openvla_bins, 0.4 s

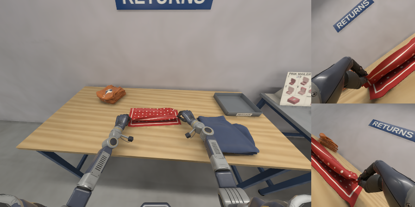R 179 97 798, -36 9 93, -32 -95 -3, 0, tips 17 41 124, 24 48 125, 6 46 125, -10 43 56, -22 42 51. L -198 115 776, 12 3 99, -11 99 -1, 0, tips 15 -41 124, 24 -47 125, 6 -46 125, -10 -43 56, -22 -42 51. Base. Head 0 40. Camera 1465, 0 -76 -65

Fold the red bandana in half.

128 128 128 128 128 128 1 128 128 128 128 128 128 128 128 128 128 128 128 128 128 128 128 128 128 128 128 128 0 128 128 128 128 128 128 128 128 128 128 128 128 128 128 128 128 128 128 128 128
